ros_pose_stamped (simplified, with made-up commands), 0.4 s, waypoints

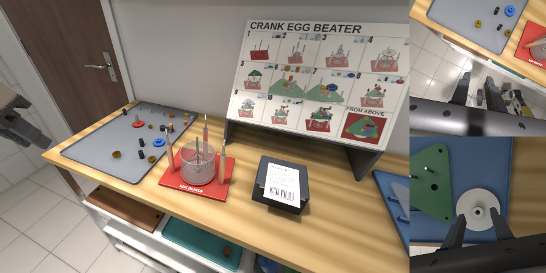R 113 -772 75, 17 -3 -98, -20 -98 0, 44. L 376 299 228, 33 -6 -94, -17 -99 0, 27. Base. Camera 127 -2 420, 80 -2 -60, -2 -100 0
right_pose: {position: {x: 0.1129, y: -0.7724, z: 0.0749}, orientation: {x: 0.991, y: -0.099, z: 0.088, w: 0.009}}
right_gripper: {position: 0.0441}
left_pose: {position: {x: 0.3755, y: 0.2993, z: 0.2278}, orientation: {x: 0.982, y: -0.083, z: 0.171, w: 0.015}}
left_gripper: {position: 0.0272}
base: {forward: 0.0000, left: 0.0000, turn_left: 0.000}

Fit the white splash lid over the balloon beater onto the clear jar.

right_pose: {position: {x: 0.1122, y: -0.7694, z: 0.0609}, orientation: {x: 0.991, y: -0.103, z: 0.084, w: 0.009}}
left_pose: {position: {x: 0.3756, y: 0.2993, z: 0.2280}, orientation: {x: 0.982, y: -0.083, z: 0.171, w: 0.015}}
